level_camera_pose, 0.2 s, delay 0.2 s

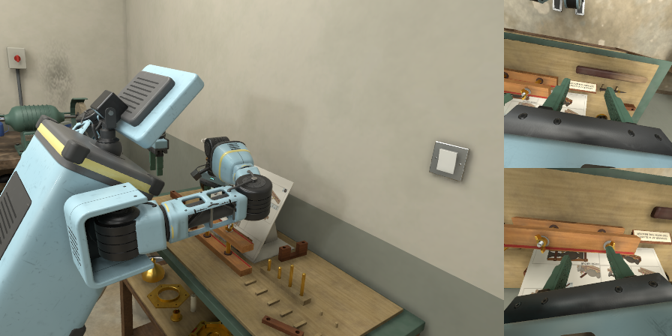R -88 529 1222, 0 100 8, -82 -4 57, 62. L -322 459 1348, 1 100 -1, -54 2 84, 62. Base. Camera 1487, 2 30 95, 100 -7 0
R478632556500600508418496557062 L420615587501600499446502584062 B500500500

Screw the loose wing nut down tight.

R485631547498599514405494530062 L442622578500600498464502593062
